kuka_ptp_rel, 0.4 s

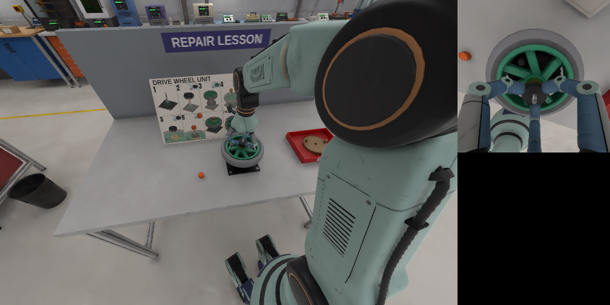R joints 10 5 104 2 61 100, 412 -72 115, 0 0 -100, -36 -93 0, 29, tips 0 -23 131, 21 9 131, -18 13 131. Torso joints 158. Base. Camera 51 175 556, 59 -30 -75, -45 -89 0

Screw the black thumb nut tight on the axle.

PTP_REL {A1 0.12, A2 -0.27, A3 0.18, A4 0.23, A5 -0.03, A6 12.23}
GRIP(13.4)
SET_index({index_x -1.9, index_y 3.0, index_z 0.0})
SET_middle({middle_x -0.6, middle_y -2.8, middle_z -0.6})
